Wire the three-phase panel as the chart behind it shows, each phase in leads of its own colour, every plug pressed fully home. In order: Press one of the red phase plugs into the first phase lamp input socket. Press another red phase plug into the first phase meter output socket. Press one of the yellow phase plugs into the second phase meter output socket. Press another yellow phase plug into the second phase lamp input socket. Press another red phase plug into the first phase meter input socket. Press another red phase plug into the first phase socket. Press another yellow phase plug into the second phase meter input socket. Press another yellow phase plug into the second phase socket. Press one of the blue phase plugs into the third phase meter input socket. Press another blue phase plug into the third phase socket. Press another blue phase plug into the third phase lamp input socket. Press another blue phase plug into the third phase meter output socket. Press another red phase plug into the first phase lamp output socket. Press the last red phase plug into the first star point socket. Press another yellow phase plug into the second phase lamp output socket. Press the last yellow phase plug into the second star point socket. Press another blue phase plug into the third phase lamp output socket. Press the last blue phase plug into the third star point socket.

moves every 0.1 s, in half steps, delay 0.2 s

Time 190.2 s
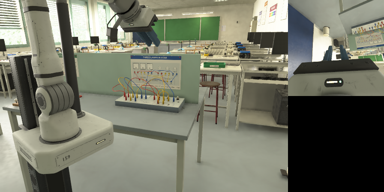C517 R514506423549567556424500565024e409455441

B560504557
R499500502 B560505555
B560506553
B559506548
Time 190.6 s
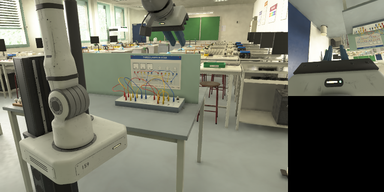C517 R534506419543567560418500558024e428455427

B559507545
B557507540
B555507537
B553507532
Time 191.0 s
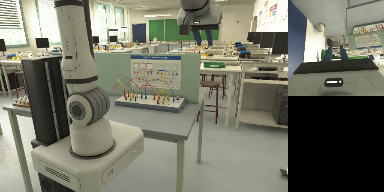C517 R555506417537567565413500549024e449455414

B551508525
B547507519
B542507512
R497498497 B538507508
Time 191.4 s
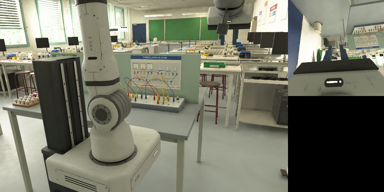C517 R574506418530567568409500541024e468455405

B534507505
B529507502
B524507498
B518507496
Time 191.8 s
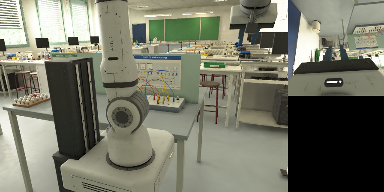C517 R586506417527567569407500536024e481455400

B513507495
B508507495
hold
B503507497
